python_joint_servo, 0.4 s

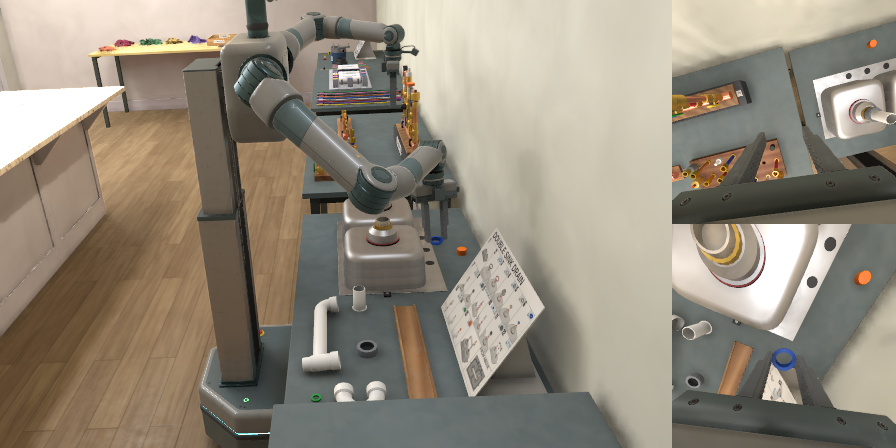R joints 50 37 -69 104 -128 98 134, 563 -228 185, 5 -14 -99, 96 27 1, 42. L joints 117 75 -119 109 95 -85 -155, 505 500 427, 0 0 -100, -11 -99 0, 67. Torso joints 849. Base. Camera 278 -1848 984, -1 91 -42, 100 -1 -4
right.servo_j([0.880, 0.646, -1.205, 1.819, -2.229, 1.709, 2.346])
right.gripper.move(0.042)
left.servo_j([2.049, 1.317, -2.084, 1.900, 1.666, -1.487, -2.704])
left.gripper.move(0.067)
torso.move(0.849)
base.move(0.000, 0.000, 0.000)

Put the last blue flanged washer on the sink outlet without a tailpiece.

right.servo_j([1.019, 0.618, -1.336, 2.133, -2.100, 1.826, 2.434])
right.gripper.move(0.033)
left.servo_j([2.047, 1.317, -2.085, 1.900, 1.665, -1.485, -2.704])
